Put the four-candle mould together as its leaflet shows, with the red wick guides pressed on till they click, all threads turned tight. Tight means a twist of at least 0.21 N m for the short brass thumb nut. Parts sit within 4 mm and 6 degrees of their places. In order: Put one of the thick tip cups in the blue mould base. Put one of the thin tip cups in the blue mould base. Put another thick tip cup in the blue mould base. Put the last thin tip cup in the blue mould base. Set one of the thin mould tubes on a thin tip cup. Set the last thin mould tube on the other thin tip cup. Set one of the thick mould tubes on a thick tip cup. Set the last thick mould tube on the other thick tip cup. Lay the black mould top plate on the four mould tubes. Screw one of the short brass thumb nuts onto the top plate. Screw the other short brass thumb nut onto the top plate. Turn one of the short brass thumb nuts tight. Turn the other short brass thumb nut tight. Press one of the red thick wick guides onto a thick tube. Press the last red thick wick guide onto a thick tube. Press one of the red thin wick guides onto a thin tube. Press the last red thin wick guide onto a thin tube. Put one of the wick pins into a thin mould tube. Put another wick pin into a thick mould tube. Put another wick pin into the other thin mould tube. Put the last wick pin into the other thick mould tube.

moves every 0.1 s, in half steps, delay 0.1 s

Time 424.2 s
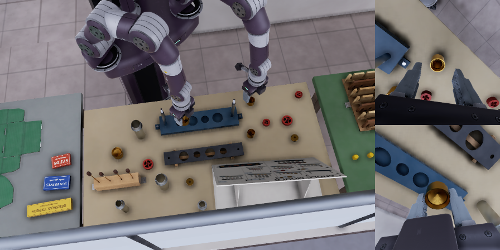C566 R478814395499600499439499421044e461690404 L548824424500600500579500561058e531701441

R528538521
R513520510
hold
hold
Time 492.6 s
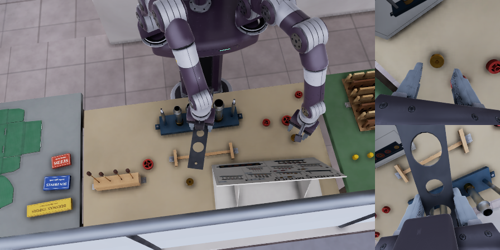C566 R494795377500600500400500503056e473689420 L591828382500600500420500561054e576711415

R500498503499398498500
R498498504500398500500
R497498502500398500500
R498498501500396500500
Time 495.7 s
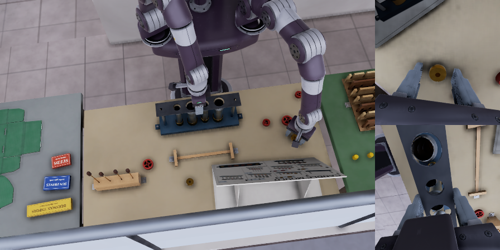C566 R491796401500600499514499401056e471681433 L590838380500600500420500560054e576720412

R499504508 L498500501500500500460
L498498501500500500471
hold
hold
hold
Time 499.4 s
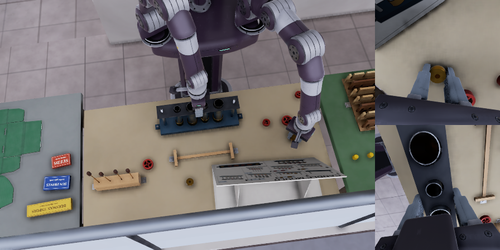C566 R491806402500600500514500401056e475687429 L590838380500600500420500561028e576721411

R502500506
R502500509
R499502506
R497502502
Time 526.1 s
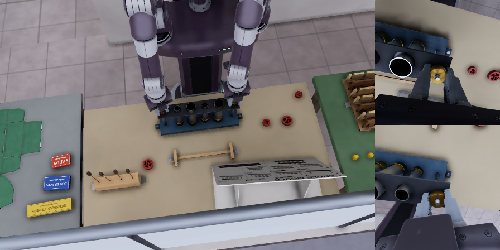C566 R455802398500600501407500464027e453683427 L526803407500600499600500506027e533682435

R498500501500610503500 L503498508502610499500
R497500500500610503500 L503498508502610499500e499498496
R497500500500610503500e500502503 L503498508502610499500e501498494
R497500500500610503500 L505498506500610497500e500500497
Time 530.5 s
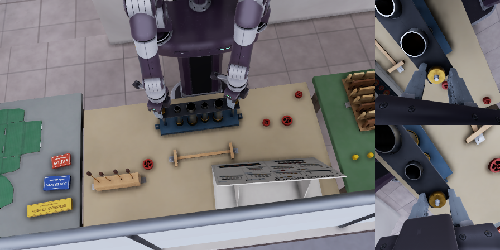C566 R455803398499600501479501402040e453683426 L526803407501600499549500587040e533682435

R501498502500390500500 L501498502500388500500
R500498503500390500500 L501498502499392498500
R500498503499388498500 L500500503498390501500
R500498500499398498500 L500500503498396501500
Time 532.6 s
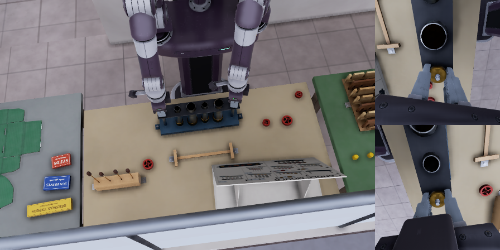C566 R455803398500600500505500400027e453683426 L526803407500600500525500597027e533683435

R501498502501610502500 L499498506500610500500
R501500502501610502500e502502499 L499498506500610500500e498496494
R500500500501610502500 L500498507500612500500
R500500500501612502500 L500498507500614500500
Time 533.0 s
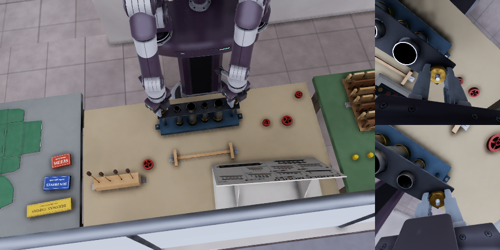C566 R455803398500600500430500429027e453683427 L526803407500600499588500547027e533682434

R500500500501612502500 L500498507502612499500
R500500500500612503500 L502498509502610499500
R499500498498612501500 L503498508502612499500
R499500498498612501500 L503498508502612499500
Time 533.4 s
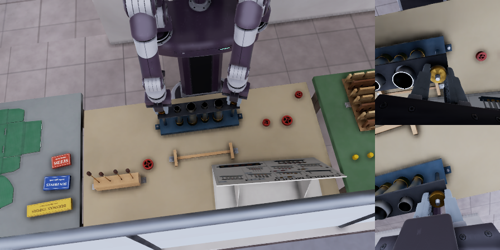C566 R455803398500600501400500504027e453683426 L526803407500600499594500466027e533682434

R497500500500612503500 L503498508502612499500
R497500500500612503500 L505498506500612497500
R497500500500612503500 L505498506500612497500
R496498501500612503500 L505498506500612497500
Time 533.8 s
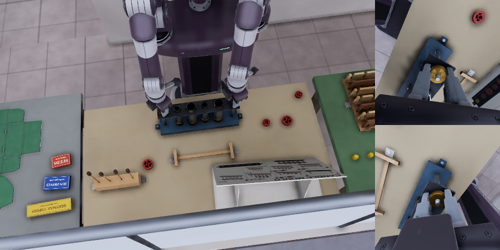C566 R455803398501600501436500577027e453683426 L525803407499600499538499407027e533682434

R496498501501610504500 L506498505500610497500
R496498501501612504500 L506498505499612498500
R496498501502610503500 L505498504499612498500
R494498502502610503500 L505498504499610498500
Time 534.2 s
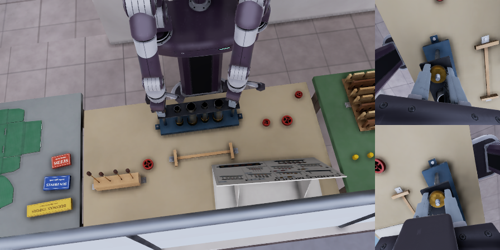C566 R455803398501600500514500599027e453683426 L525804407499600500457499410027e533682434

R495498504501612502500 L505498504499612498500
R495500504501612502500e499504506 L504498502499612498500
R495500504502612503500e500504507 L504498502499612498500e502500499
R496498505502586503500 L504498502499586498500
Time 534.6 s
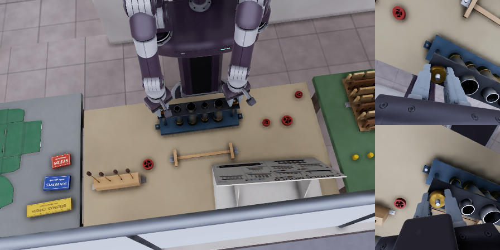C566 R455803397501600499583500556027e452683427 L526804407499600500404499471027e533683434

R496498505501542502500 L503498500499542498500
hold
hold
R498498504501500502513 L503498500497502500513
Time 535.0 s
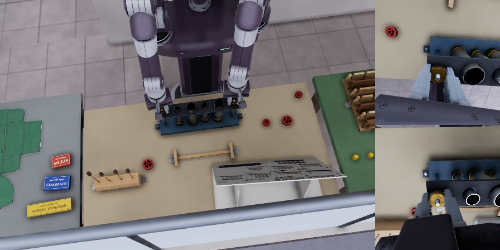C566 R455803397501600499595500530027e453683427 L526804407500600501400500499027e533682433

hold
L502500503500500500500
hold
R500500503500492500500 L501498502500492500500
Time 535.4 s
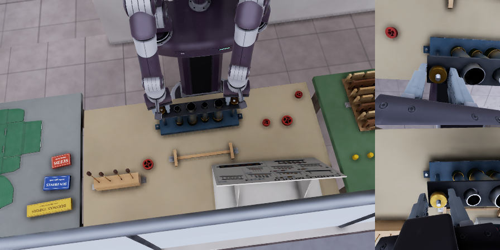C566 R455803398500600500595500530040e453683427 L526804407499600500400499500040e533682433

R500500503500454500500 L501498502499454498500
R500498503500412500500 L500498503499412498500
R501498502500394500500 L500498503500392500500
R501498502499392498500 L501498502500390500500
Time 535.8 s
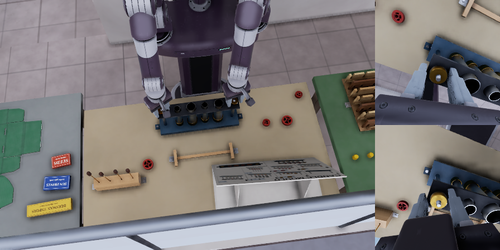C566 R455803398500600500573500568040e453683427 L526804407500600500410500457040e533682434

R501498502500390497500 L501500502500390500500
R500498503502388499500 L500500503500390500500
R500498503500390500500 L500498503500390500500
R501498502499390498500 L501498502500390500500
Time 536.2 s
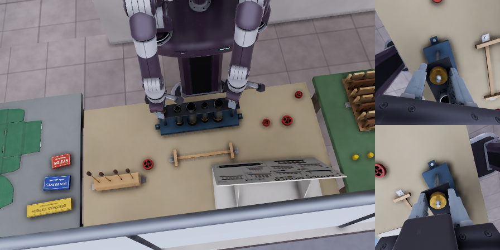C566 R455803398500600501499499600040e452683427 L526804407500600500471500404040e533683433

R501498502499390498500 L501498502500390500500
R500498503500388500500 L500498500499388498500
R500498503500388500500 L500498500499390498500
R501498502502392499500 L500498503498392501500
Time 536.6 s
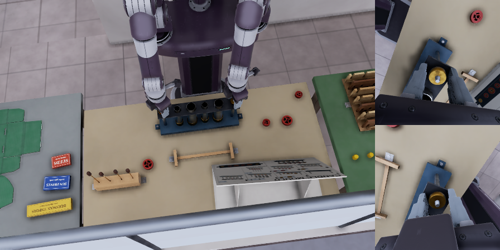C566 R455803398500600500425500566040e453683427 L526804407500600499552499414040e533682434

R501500502502392499500 L500498503498390501500
R501500502500390500500 L501498502500390500500
R500498503500390500500 L501500502500390500500
R500498503499388498500 L500500503500388500500
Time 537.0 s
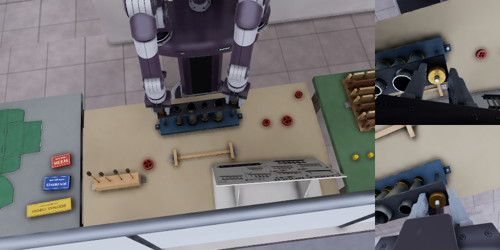C566 R455803398500600501401500489040e453684427 L526804407501600499598499481040e533682434

R500498503499390498500 L500498503498390501500
R500498503500392500500 L500498503498390501500
R501498502500390500500 L501498502500390500500
R501498502500390500500 L501498502500392500500
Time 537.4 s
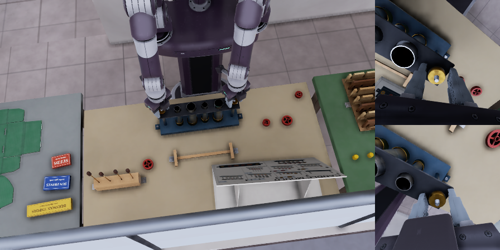C566 R455803398500600500441500419040e453683427 L526804407501600499580500560040e533683434

R500498500500390500500 L501498502500390500500
R500498503500390500500 L500498503498390501500
R500498503500390500500 L500500503498390501500
R501498502499390498500 L500500503500390500500
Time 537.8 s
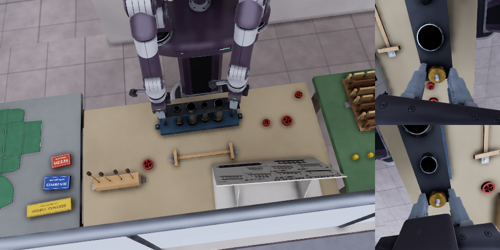C566 R455803398499600500521500402040e453683427 L526804407500600500509500600040e533683434

R501500502500390497500 L501498502500390500500
R500500503500396500500 L501498502500398500500
R501498502500438500500 L500498503500438500500
R501498502500478500500 L500498503499478498500
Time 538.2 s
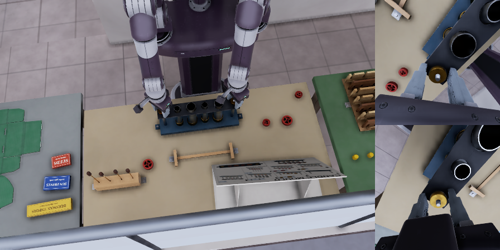C566 R455803398499600500583500444040e453683426 L526804407500600501438499579040e533683434

hold
hold
R500498503500502500460 L501500502498500501460
hold
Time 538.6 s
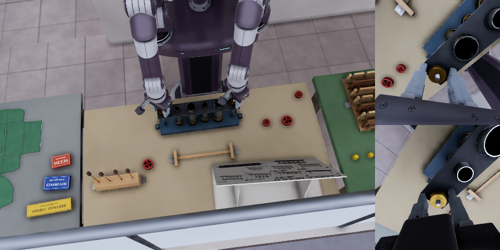C566 R455803398500600500585500447040e453683426 L526804407500600500435500576040e533683434

L501498502500500500500
R501498504500500500500
R501498504500506500500 L500498503500508500500
R501498504500542500500 L500498503500542500500
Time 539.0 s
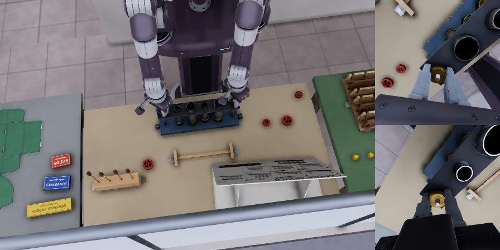C566 R455803397500600500585500447027e453683426 L526804407500600500435500576027e533683434

R501498504500580500500 L500498503500578500500
R501498504500598500500 L500498503500596500500
R501498504500600500500 L500498503500600500500
R501498504501600502500 L500498503502600499500
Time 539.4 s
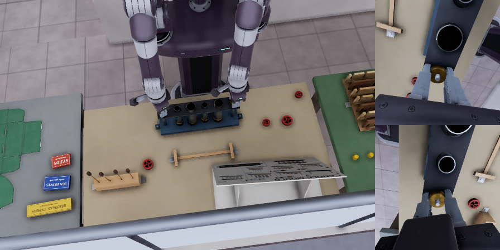C566 R455803398500600500542500409027e453683427 L526804407500600499487501599027e533683434

R500498503500602503500 L501498504502600499500
R501498502501602502500 L499498506500598500500
R501498502501600502500 L499498506500598500500
R501498502501598502500 L499498506502598499500
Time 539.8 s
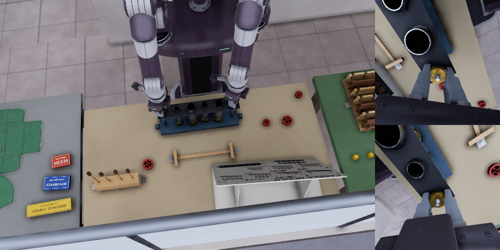C566 R455803398500600500468500405027e453683427 L526804407500600499557501582027e533683434

R501498502501600502500 L500498507502600499500
R500498500500600500500 L500498507502600499500
R500498500498602501500 L500498507502600499500
R500498500500600503500 L502498506502598499500
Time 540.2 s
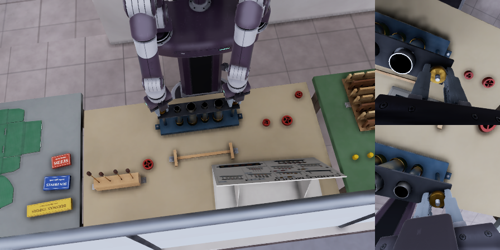C566 R455803398500600501412500453027e453683427 L526804407500600499598500521027e533683434

R499498498500600503500 L503498508502598499500
R499498498500598503500 L503498508502598499500
R499498498500598503500 L503498508500598497500
R497498500500602503500 L503498508500600497500
